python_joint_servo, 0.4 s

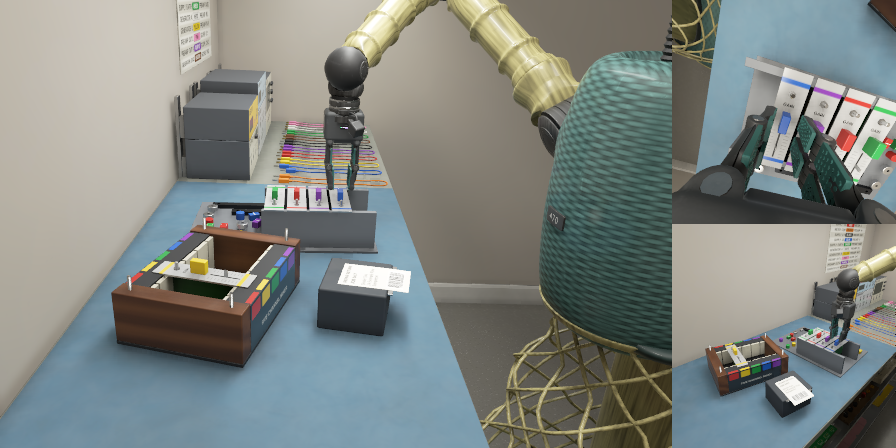R joints 150 49 32 128 -65 -65 -33, 562 -260 138, 0 0 -100, 100 -4 0, 30. Torso joints 572. Base. Camera 708 902 511, -11 -92 -38, -99 10 4
arm.servo_j([2.611, 0.850, 0.550, 2.241, -1.128, -1.129, -0.581])
arm.gripper.move(0.030)
torso.move(0.572)
base.move(0.000, 0.000, 0.000)

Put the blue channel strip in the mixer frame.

arm.servo_j([2.601, 0.842, 0.546, 2.240, -1.135, -1.119, -0.574])
